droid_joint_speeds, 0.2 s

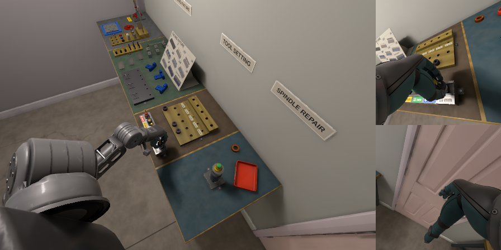R joints -1 70 49 135 85 -107 31, 344 -400 485, 0 0 -100, 100 0 0, 96, tips 15 -12 123, 21 106 124, 4 106 125, -13 107 122. L joints -46 3 36 135 26 -58 2, 245 460 68, 0 -1 -100, -91 -42 0, 23, tips 15 -28 125, 24 -66 125, 7 -66 125, -10 -41 66. Torso joints 688. Base. Head 63 56. Camera 192 63 782, 25 50 -83, 89 -45 0

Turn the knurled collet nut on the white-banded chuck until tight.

[0.00, 0.00, 0.00, 0.00, 0.00, 0.00, 0.00, 0.00, 0.000, 0.000, 0.000, 0.000, 0.000, 0.000, 0.000, 0.000, 0.000, 0.000, 0.000, 0.000, 0.03, -0.10, -0.12, 0.07, -0.49, -0.05, 0.58, 0.79, 0.000, 0.013, 0.000, -0.004, -0.009, 0.001, -0.001, 0.014, 0.000, 0.000, 0.000, 0.000, 0.000, 0.000, 0.000, 0.00, 0.00, 0.00]
